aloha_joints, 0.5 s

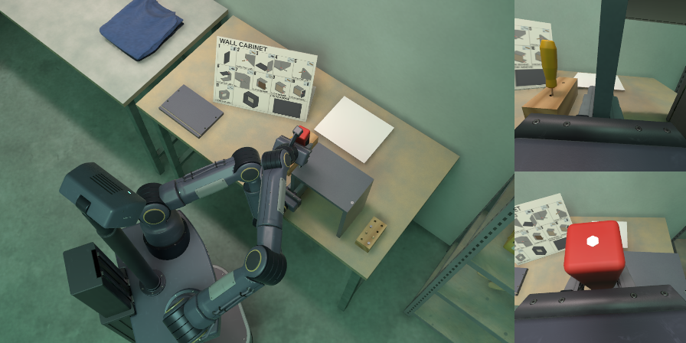R joints -19 55 46 67 106 -48 36, 589 204 414, 59 47 -65, 63 -78 0, 42. L joints -6 78 -2 99 34 -97 163, 599 209 125, 86 51 2, 51 -86 0, 16. Torso joints 571. Base. Camera 220 -580 1924, 11 44 -89, 94 -33 -4
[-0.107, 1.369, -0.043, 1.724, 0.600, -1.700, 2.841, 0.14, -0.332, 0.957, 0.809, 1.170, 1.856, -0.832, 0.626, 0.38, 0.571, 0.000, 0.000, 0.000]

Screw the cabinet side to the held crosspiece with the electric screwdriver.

[-0.108, 1.363, -0.038, 1.726, 0.607, -1.691, 2.834, 0.00, -0.337, 0.968, 0.789, 1.179, 1.839, -0.825, 0.660, 0.29, 0.570, 0.000, 0.000, 0.000]
